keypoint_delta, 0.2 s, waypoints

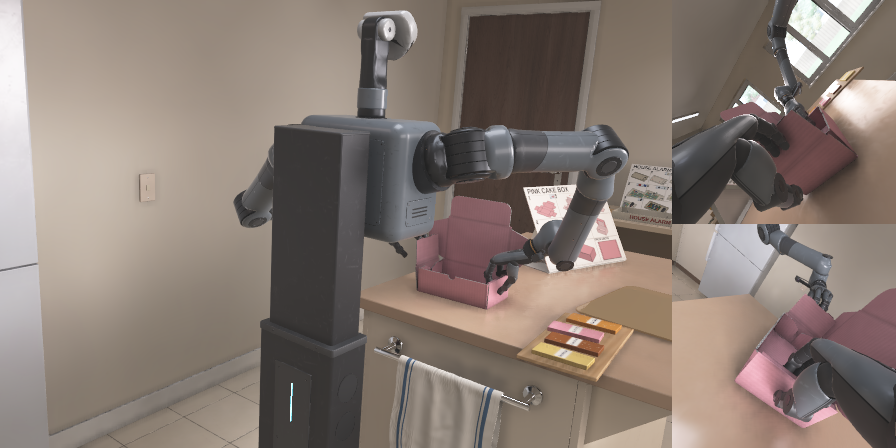R 471 512 1590, -13 98 13, -77 -18 62, 6, tips 18 38 122, 25 60 123, 6 60 123, -14 43 56. L 255 452 1764, 58 81 -10, -69 55 47, 53, tips 17 -12 123, 27 -82 125, 6 -82 125, -13 -40 66. Base. Camera 557, 1 22 98, 100 -5 0

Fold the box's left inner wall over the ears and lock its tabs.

R502516502493499496502501489t501507498i500498499m500498499r500499501 L511510510515494477505477466t500501500i500500500m500500500r500500499 B500500500
